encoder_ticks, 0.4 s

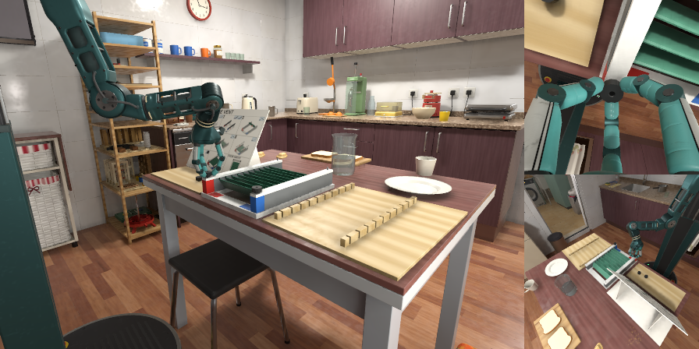R joints 31 9 89 39 -111 77, 393 -111 87, 0 0 -100, -13 -99 0, 23, tips 0 -20 152, 17 10 152, -17 10 153. Torso joints 794. Base. Camera -54 -935 322, 61 75 -26, 77 -64 -2
2399,2155,3055,2494,783,2922,23,0,-20,152,17,10,152,-17,10,153,794,0,0,2048

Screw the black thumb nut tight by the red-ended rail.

2401,2052,3185,2470,1080,3324,8,0,-14,149,8,5,148,-7,5,148,794,0,0,2048
